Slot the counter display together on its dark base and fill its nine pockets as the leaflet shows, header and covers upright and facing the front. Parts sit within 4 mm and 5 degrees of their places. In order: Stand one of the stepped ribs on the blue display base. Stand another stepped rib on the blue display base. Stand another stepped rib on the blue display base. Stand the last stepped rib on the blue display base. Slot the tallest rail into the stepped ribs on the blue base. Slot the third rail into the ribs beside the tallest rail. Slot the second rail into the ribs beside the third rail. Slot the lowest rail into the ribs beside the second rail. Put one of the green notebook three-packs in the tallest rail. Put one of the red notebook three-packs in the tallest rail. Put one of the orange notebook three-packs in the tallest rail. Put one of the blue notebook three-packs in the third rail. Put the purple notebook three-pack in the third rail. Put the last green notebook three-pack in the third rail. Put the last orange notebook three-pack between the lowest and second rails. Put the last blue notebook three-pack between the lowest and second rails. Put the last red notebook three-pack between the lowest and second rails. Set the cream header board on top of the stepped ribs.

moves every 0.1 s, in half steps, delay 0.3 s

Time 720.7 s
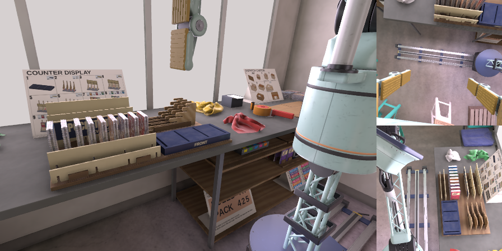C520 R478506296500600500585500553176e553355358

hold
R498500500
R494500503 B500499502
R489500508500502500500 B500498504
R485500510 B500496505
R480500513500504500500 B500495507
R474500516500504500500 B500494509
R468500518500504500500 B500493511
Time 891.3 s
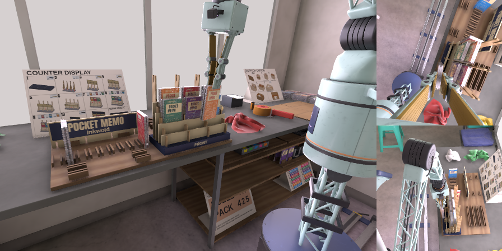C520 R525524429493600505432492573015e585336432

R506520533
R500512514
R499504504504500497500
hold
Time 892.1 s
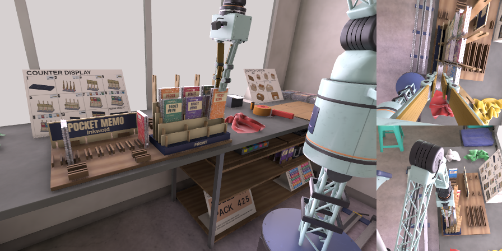C520 R533528444495600507446491584015e584336441

R497524504
R498530502502500500500
R500530502502500502500
R502524500506500503500
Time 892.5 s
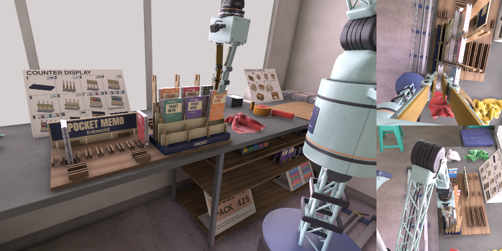C520 R532531444495600508446491584015e582337441

R504516497509500505500
R501510496511500507500
R501508496511500507500
R501510496511500507500
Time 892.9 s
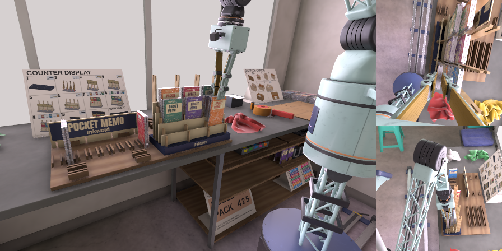C520 R533537445494599510446488583015e576341440

R504510497513500506497
R502508498513500508500
R500508498515500508500
R500510498515500510500
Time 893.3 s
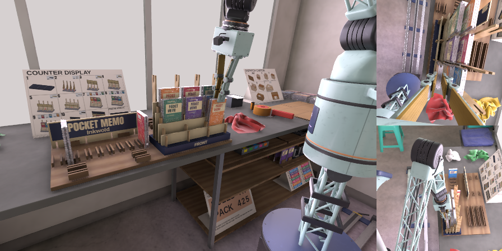C520 R533539444490598517447480582015e574342434

R498510498515500510500
R494512501507500505500
R495518505500500500500
R497520506496500497500
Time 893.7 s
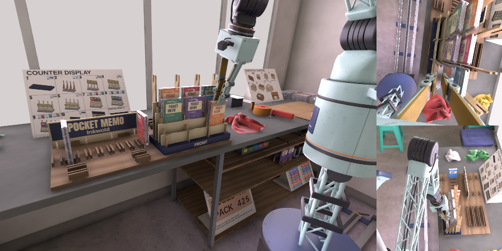C520 R534541443484595526448470580016e572345428

R499514504
hold
R500502500500500500500
hold
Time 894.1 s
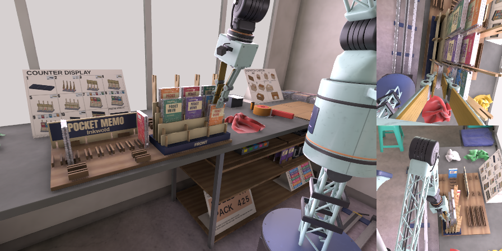C520 R533545444484595526448470580016e568348426

hold
R498502500498500500510
R498502500498500500504
hold
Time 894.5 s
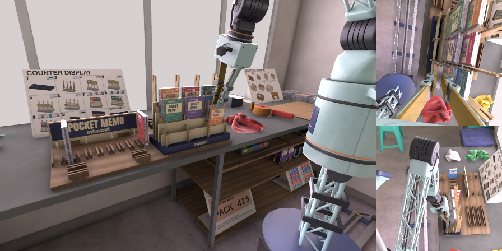C520 R533545444484595526448470580016e568348427

hold
R500498500
R500488500
R502474498
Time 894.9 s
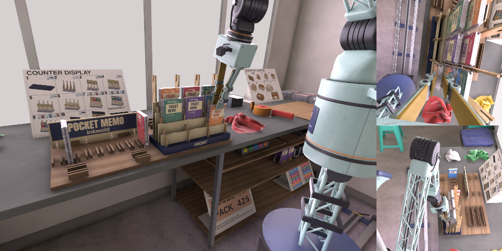C520 R532545444484596525448471580020e567348427

R505450489
R504434481500498498503
R486440468499490496503
R455462453499480494500
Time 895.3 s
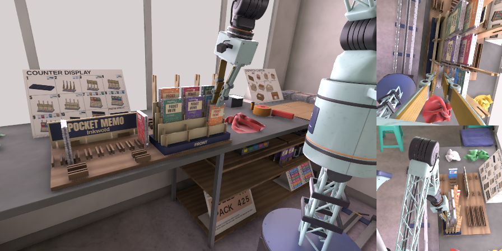C520 R533542444484596525448471580020e570346428

R430484443499474494500
R417492438497470492500
R411496439497466492500
R403498440497464494500
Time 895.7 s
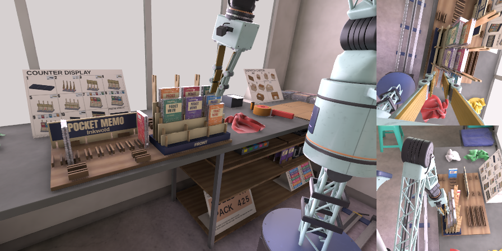C520 R527531436484596523440472575023e581339427

R400498443497464494500
R398498447496462497500
R394502450496462497500
R395504452496462497500
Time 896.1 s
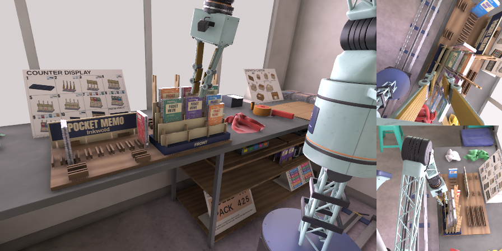C520 R509530423485597519423477559023e576343422

R393506454496462497500
R392508460496462497500
R392510462496462497500
R390512464496462497500
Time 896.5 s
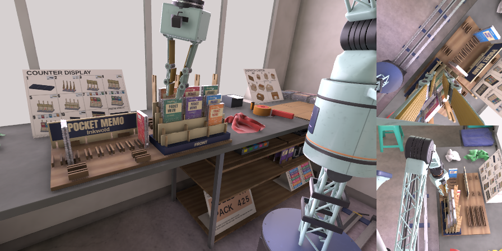C520 R488530412487598513409483537023e567350419

R391514468496462497500
R389516472496464499500
R388520475496464499500
R388522477498464498500
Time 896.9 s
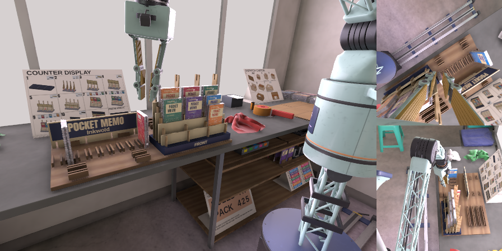C520 R466532404490599508401490511023e555361417

R388524479498462498500
R388526481496464499500
R389528485496464499500
R389530487496466499500
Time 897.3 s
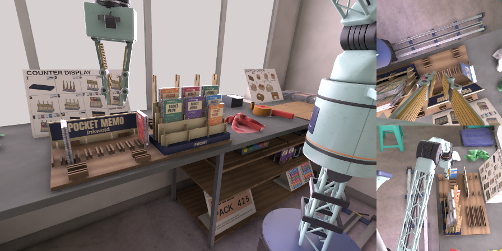C520 R443535398494600505401495485023e541377416

R398532489498468498500
R406530492498470500500
R423528496498476502500
R445522499498484502500
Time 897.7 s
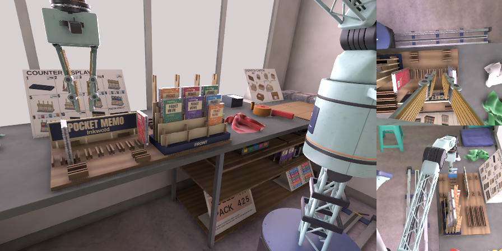C520 R421540394499600501408500460023e527400415

R468514500499492504500
hold
hold
R498498502
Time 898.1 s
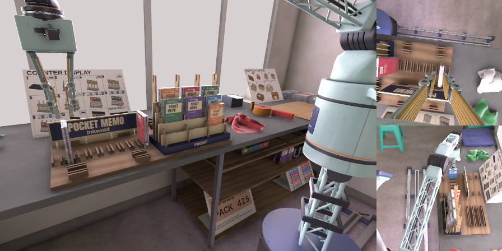C520 R407544392502600500416502446023e516424415

R498500500500500502500
hold
R500504500
R500510502
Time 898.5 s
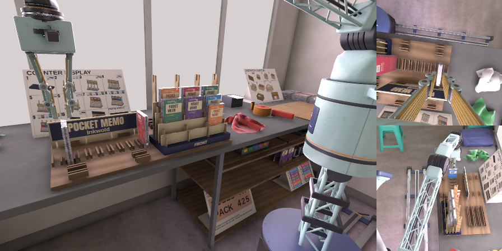C520 R406545392500600500416500446023e516425415

R500520502
R498532500
R498532500
R498524500
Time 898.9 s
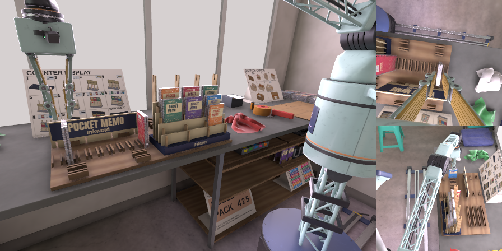C520 R406546393500600500416500446023e516425415

R500514500
hold
hold
hold
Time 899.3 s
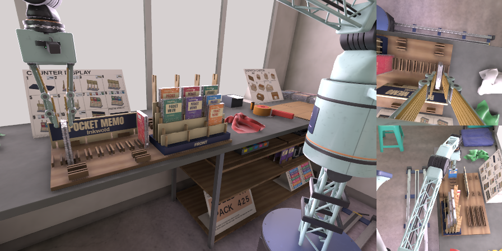C520 R405552393500600500416500446023e515428415

R500500500500500500490
hold
hold
hold
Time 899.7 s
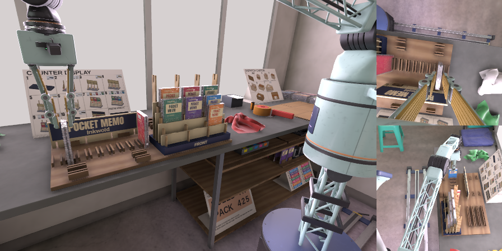C520 R405552393500600500416500446023e515429415

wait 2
R500492500500500500497
R500470500
R508446499500502500500
R527428492500510500500
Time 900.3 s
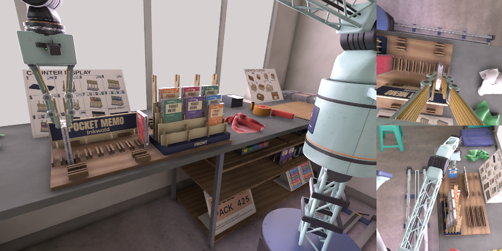C520 R405552393500600500416500446015e515429415

R550430485500520502500
R574440480500528502500
R590454482502534500500
R599460489502538498500
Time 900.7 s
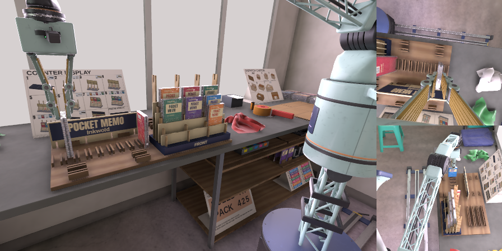C520 R408543392500600500414500449015e517420415

R602462494500538498500
R605464500500538498500
R606468506502538498500
R605474512501538496500
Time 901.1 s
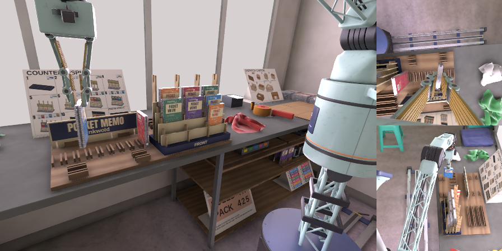C520 R425533389497600501405497470015e530395413

R603476518501538496500
R602478525501538496500
R602480527501538496500
R601484533501538496500
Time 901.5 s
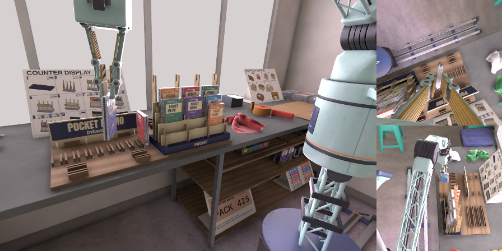C520 R447527390494600501400494497015e544374414

R600488537501538496500
R596492542501538496500
R593494546501538496500
R589496551501538496500
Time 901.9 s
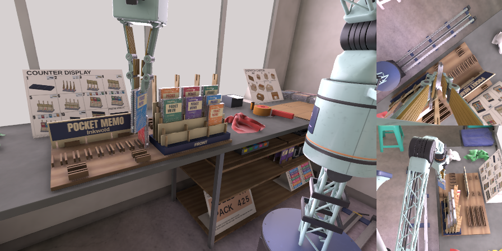C520 R468523396493600503403493524015e558359416

R586498555502538498500
R580502558502538498500
R575506561502538498500
R571510563502538498500
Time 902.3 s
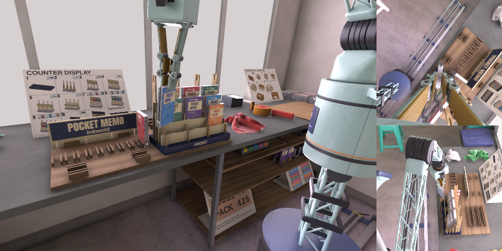C520 R488522405493600504414492550015e569348421

R565512566502538498500
R555516567502534498500
R540518559501528496500
R522520543503516496500
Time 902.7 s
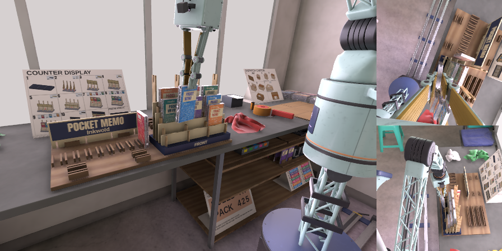C520 R504523417493600505431491572015e576342427

R505518526
R499512510
hold
hold
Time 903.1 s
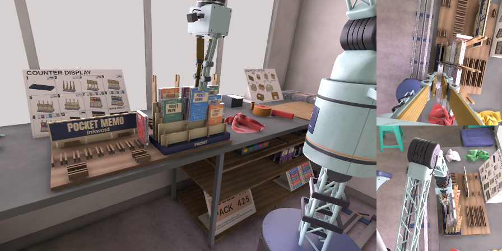C520 R513526428494600506446492584015e577341433

hold
R498504502
R499510504
R499518506
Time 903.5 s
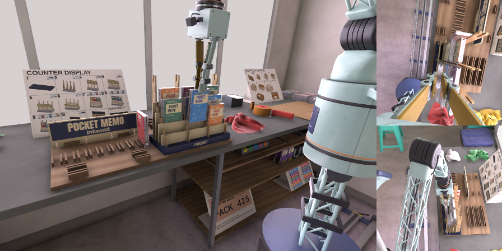C520 R513528431495600507446491584015e575342433

R499524504
R498530502500500502500
R500532500503500504500
R504528497509500505500
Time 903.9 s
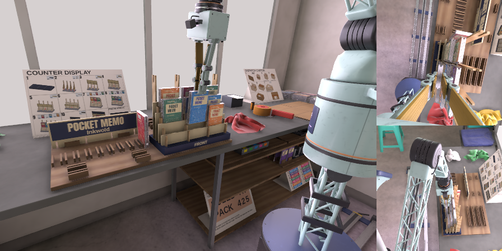C520 R512530431496600508446491584015e574343433

R503522496513500508500
R503518494517500510500
R503514496517500510500
R501512496518500512500
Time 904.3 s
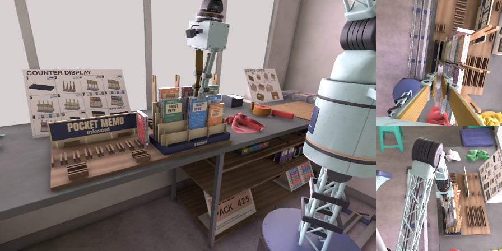C520 R513536432494599510446488583015e569347431

R500512498520500511500
R500512500518500512500
R496514501
R495516505502500502500
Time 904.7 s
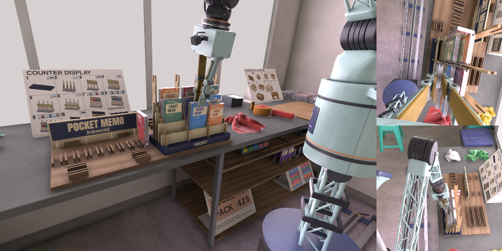C520 R513540430487597520447476582016e568349424

R495518505498500498500
R497516504496500499500
hold
hold
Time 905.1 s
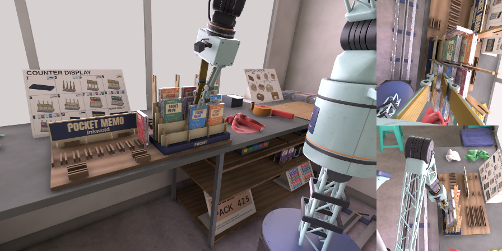C520 R513543431483595527449468580016e565352418

R500502500500500500510
R500504500498500498504
hold
R498494500
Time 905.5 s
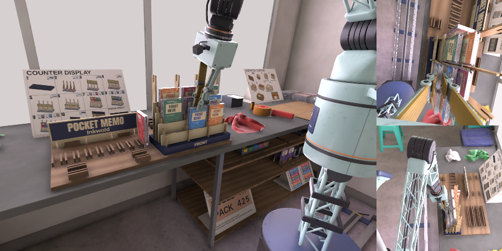C520 R513545431484595525448470580016e564353420

R500482500
R503456496
R510430487500498500500
R511430480500488498500
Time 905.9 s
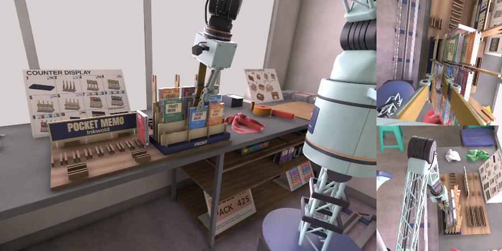C520 R513545431485596524448471581020e564353420

R506460485499476494500
R490490485499468490500
R477498481498464488500
R464498475498462488500
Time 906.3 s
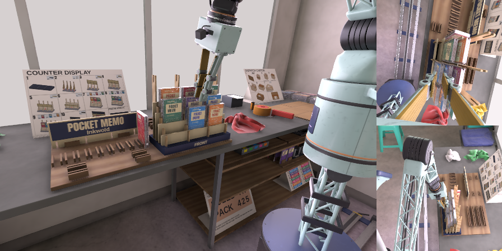C520 R514533429483596524445471579020e574344421

R452498470497460490500
R439496466497460490500
R430492463497460492500
R422496462497460492500
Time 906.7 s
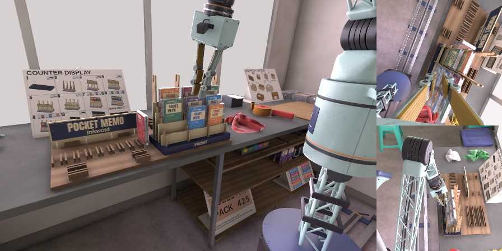C520 R510531425485597519426476563020e574344422

R418496462497460492500
R415496465495460493500
R413500467495460493500
R414504473495462493500
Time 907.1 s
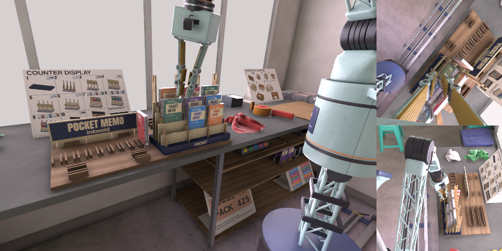C520 R496530417488598514409483539020e569348421

R416506477497462492500
R421510486497460494500
R427512496495460495500
R437518508495460495500
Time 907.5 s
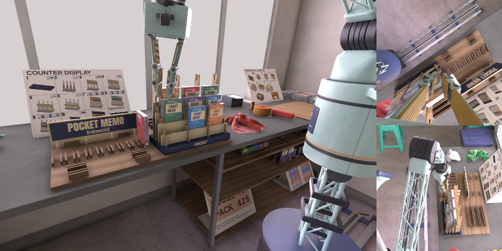C520 R479530410493599509401491513020e560356420

R444524520495462495500
R458532534495462495500
R470538548497460494500
R488542560497464494500
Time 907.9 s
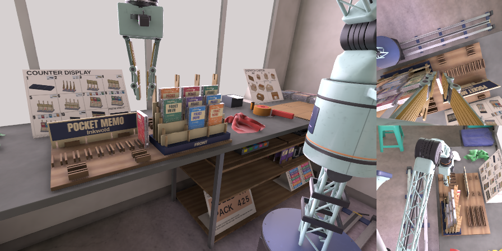C520 R464532408498600506401499484020e549366421

R500540563497468496500
R507534556498476498500
R507522539500484498500
R507512521
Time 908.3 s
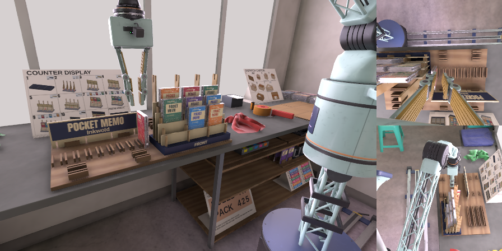C520 R457540417503600503410504458020e540375427

R503504508502498500500
hold
R500500500
hold
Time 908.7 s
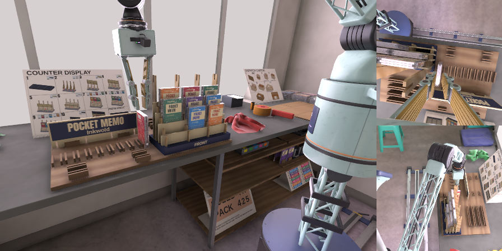C520 R458545426505600503416505446020e538378433

hold
R500508500
R500516500
R500526500
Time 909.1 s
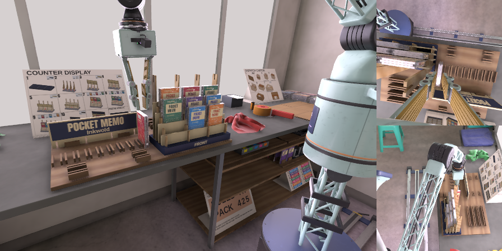C520 R458545426505600503416506446020e538378433

R500530502
R500526502
R500518502
hold
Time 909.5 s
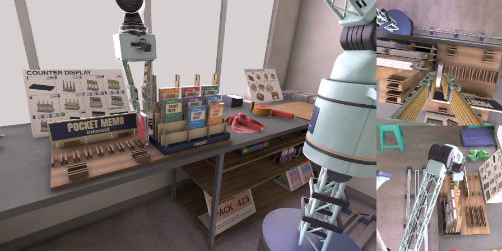C520 R458549426505600503416506446020e537379432

hold
hold
R500500500500500500493
hold
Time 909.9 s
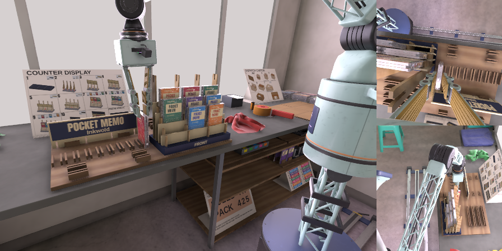C520 R458552427505600503416506446020e535382432

hold
hold
R500496498
R500478498
R499454494500500500497
